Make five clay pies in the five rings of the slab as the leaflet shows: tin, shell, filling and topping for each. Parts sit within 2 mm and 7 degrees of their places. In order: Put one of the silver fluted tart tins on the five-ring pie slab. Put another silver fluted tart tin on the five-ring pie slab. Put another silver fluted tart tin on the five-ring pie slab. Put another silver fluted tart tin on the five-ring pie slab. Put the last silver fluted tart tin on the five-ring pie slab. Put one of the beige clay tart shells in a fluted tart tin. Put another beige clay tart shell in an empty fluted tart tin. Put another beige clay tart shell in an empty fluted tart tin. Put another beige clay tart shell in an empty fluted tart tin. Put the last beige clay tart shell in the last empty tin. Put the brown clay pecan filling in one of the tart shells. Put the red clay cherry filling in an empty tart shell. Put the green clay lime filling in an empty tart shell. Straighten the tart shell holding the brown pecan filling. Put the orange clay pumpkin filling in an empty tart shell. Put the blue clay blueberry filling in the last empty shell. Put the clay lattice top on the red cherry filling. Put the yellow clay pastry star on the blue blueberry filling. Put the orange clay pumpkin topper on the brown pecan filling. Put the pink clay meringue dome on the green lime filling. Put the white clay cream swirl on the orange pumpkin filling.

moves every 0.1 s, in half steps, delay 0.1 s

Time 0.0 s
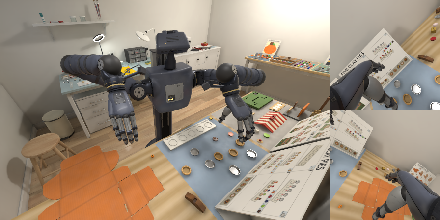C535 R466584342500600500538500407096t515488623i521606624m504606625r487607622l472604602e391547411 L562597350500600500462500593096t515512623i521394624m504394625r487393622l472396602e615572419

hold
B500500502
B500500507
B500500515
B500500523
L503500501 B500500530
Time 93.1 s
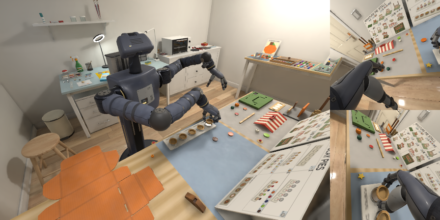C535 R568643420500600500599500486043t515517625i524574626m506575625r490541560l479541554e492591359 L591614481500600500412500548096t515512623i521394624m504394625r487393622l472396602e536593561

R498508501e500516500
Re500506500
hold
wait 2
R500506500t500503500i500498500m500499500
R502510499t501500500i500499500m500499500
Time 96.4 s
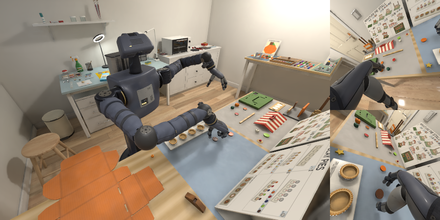C535 R570648391500600500600500508054t515512625i524581625m506581625r490541565l478539559e478599343 L591614481500600500412500548096t515512623i521394624m504394625r487393622l472396602e536593561

R500516500t500505500i500495500m500495500
R498506501m500495500
Rt500504500i500496500m500495500
R500502500t500505499i500496500m500495500
Rt500505499i500496500m501495500
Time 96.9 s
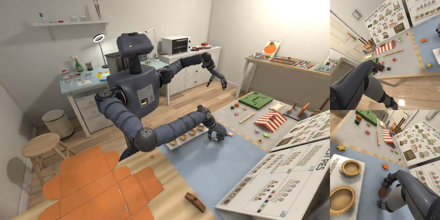C535 R569652391500600500600500508040t515518625i524573625m506572625r490541565l478539559e478601343 L591614481500600500412500548096t515512623i521394624m504394625r487393622l472396602e536593561

Rt500505500i500496500m501495500
Rt500504500i500496500m500495500
Rt500504500i500496500m500495500
Rt500499500i500496500m499500500
Ri500496500
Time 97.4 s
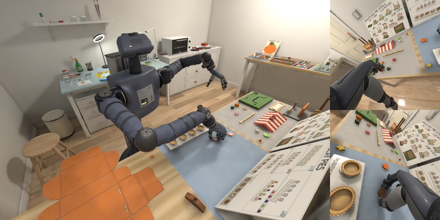C535 R569652391500600500600500508028t515523624i524567625m506565626r490541565l478539559e478601343 L591614481500600500412500548096t515512623i521394624m504394625r487393622l472396602e536593561

Ri500496500m500501500
R499496498t500503500i499500500m500499500
R499490498t501507499i499499499m500497499r500500499l501500499
R500474500r500500497l501500497
R496458499
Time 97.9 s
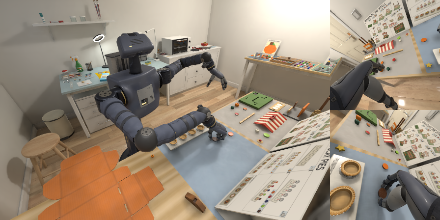C535 R569652391500600500600500508027t515523624i523565625m506565625r490541565l479539559e478601343 L591614481500600500412500548096t515512623i521394624m504394625r487393622l472396602e536593561

R480442497500496500500t500505499i500497500r500500497e486468484
R459438494500490500500l500501498e470462471
R431450491500488500500e450470457
R406466488500488500500e435484449
R395482487500488500500e423492447
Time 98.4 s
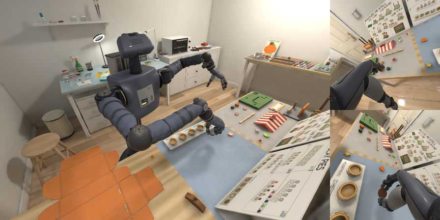C535 R561639390500600500599500514026t515524624i524565626m506565625r490541561l479540555e472593338 L591614481500600500412500548096t515512623i521394624m504394625r487393622l472396602e536593561

R391496487501488502500m500497499r500501499
R391502487501488502500
R391502487501486502500l500500499
R390500485501486502500r500500499
R391502487501488502500
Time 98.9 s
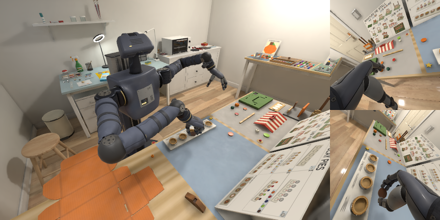C535 R533636387501600500597499525026t515524624i524565626m506565625r490541560l479540555e450593325 L591614481500600500412500548096t515512623i521394624m504394625r487393622l472396602e536593561

R400508488501488502500
R416514490501490502500e419502487
R442524493501492502500e440506492
R468532495e468512499
R487530498501498502500
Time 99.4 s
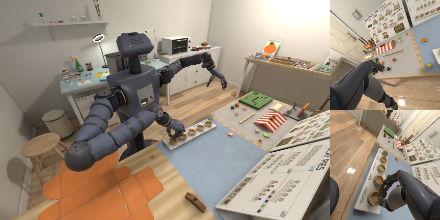C535 R509639384501600500594499534026t515524624i524565626m506565625r490541560l478540554e427595321 L591614481500600500412500548096t515512623i521394624m504394625r487393622l472396602e536592561

R497522499
R500512500
hold
hold
R500500500
hold
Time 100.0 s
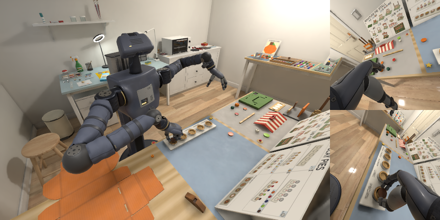C535 R507644384500600500594500535026t515524624i524565626m506565625r490541560l478540554e425597321 L591614481500600500412500548096t515512623i521394624m504394625r487393622l472396602e536593561

hold
R501504502t500503500i500499500m500499500
R503506501t500501500i500499500m500499500
Rt500499500i500502500m500502500
Rt500497500i500503500m500503500
R500496500t500496500i500505500m500504500
R500488500t500493500i500510500m500509500r500500502l500500501
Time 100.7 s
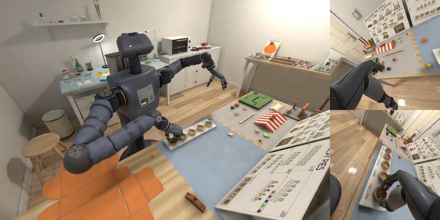C535 R508645384500600500594500535030t515522625i524567626m506567625r490541560l478540554e426598321 L591614481500600500412500548096t515512623i521394624m504394625r487393622l472396602e536593561

R499472498t500496500r500499503l501499502
R497462492500502500500t500499500r500499505l501499504
R497460467500506500500m500502500r500499503
R496464437500510500500r500500502
R496478412500512500500r500500502l500500502
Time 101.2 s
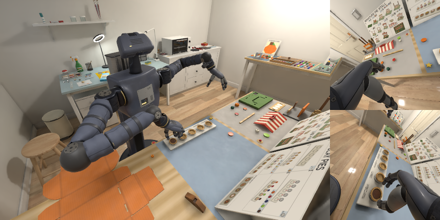C535 R507638382500600500594500533044t515517625i524577626m506576625r490540564l479539558e423594321 L591614481500600500412500548096t515512623i521394624m504394625r487393622l472396602e536593561

R494490398500514500500
R494498391500516500500
R494500389500516500500
R494500391500514500500
R494500391498514501500e464494507 Le500502500
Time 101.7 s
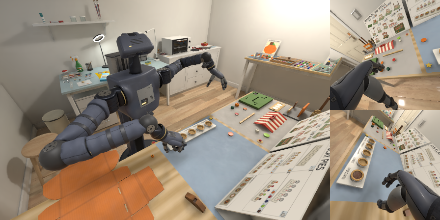C535 R505635355500600501598500520044t515517625i524577626m506576625r490540566l479539560e407594322 L591614481500600500412500548096t515512623i521394624m504394625r487393622l472396602e536593561

R494500391498514501500
R494500391500514500500
R494502391500516500500
R494500391500516500500
R494500391498514501500
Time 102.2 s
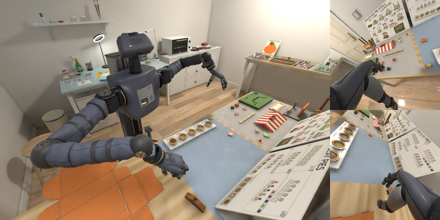C535 R503635326500600501600500507044t515517625i524577626m506576625r490540566l479539560e400594324 L591614481500600500412500548096t515512623i521394624m504394625r487393622l472396602e536593561

R494500391498514501500
R495500393500514500500
R494500391499516498500e518496496 Le501500502
R492504392497516499500
R494510396498514501500
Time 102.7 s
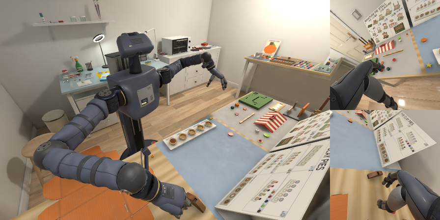C535 R501635297500600501600500494044t515517625i524577626m506576625r490540566l479539560e403594323 L591614481500600500412500548096t515512623i521394624m504394625r487393622l472396602e536593561

R495526410498512501500
R497538427498512501500
R497544452498510501500
R499544475500508500500
R501534491
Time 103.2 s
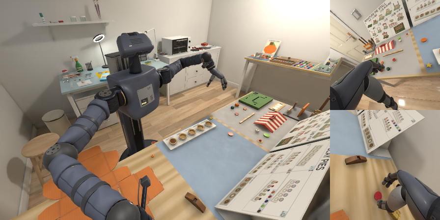C535 R499642275500600501598500482044t515517625i524577626m506576625r490540566l479539560e410597322 L591614480500600500412500548096t515512623i521394624m504394625r487393622l472396602e536593561

R499522498497502499500
R500510500497502499500
hold
hold
hold
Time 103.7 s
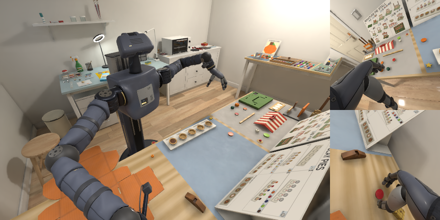C535 R499647274500600500598500480044t515517625i524577626m506576625r490540566l479539560e410599322 L591614481500600500412500548096t515512623i521394624m504394625r487393622l472396602e536593561

hold
R498516501t500506500i500494500m500495500
R496530501
R498528501t500505500i500494500m500495500
R500516500t500505500i500494500m500495500
R500508500t500504500i500494500m500495500
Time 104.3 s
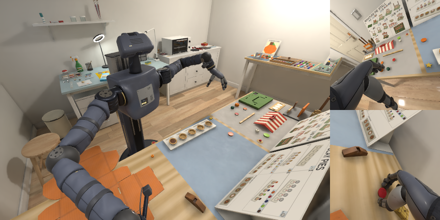C535 R499652274500600500598500480033t515523625i524571626m506571625r490540566l479539560e410600322 L591614481500600500412500548096t515512623i521394624m504394625r487393622l472396602e536593561

Rt500505500i500493500m500495500
Rt500501500i500493500m500495500
R500504500t500503499i500497499m500499499
R500500500t501507498i499497498m500498498r500500498l500500498
R498492501m500499499r500500497
